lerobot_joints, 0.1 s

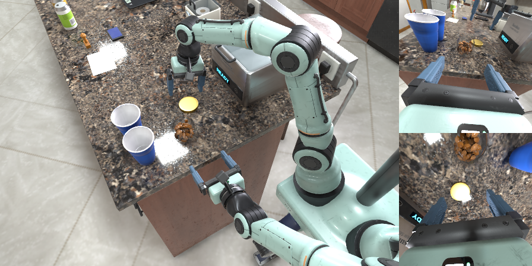R joints 53 -4 -7 88 4 68 40, 161 -571 121, 15 -4 -99, 96 -24 16, 94. L joints -27 37 20 115 109 29 20, 231 -297 84, -3 -97 -26, -100 4 0, 94. Torso joints 283. Camera 410 53 811, -24 -52 -82, -87 49 -6
{"right_j1.pos": 53.3, "right_j2.pos": -3.5, "right_j3.pos": -7.5, "right_j4.pos": 87.5, "right_j5.pos": 4.3, "right_j6.pos": 68.3, "right_j7.pos": 39.6, "right_grip.pos": 100, "left_j1.pos": -27.4, "left_j2.pos": 37.5, "left_j3.pos": 20.0, "left_j4.pos": 114.7, "left_j5.pos": 108.7, "left_j6.pos": 28.8, "left_j7.pos": 19.7, "left_grip.pos": 100, "t1.pos": 283.4}

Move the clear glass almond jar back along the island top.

{"right_j1.pos": 58.2, "right_j2.pos": -11.3, "right_j3.pos": -3.2, "right_j4.pos": 97.8, "right_j5.pos": 12.8, "right_j6.pos": 59.7, "right_j7.pos": 60.7, "right_grip.pos": 100, "left_j1.pos": -27.4, "left_j2.pos": 37.4, "left_j3.pos": 20.0, "left_j4.pos": 114.7, "left_j5.pos": 108.6, "left_j6.pos": 28.8, "left_j7.pos": 19.7, "left_grip.pos": 100, "t1.pos": 283.3}
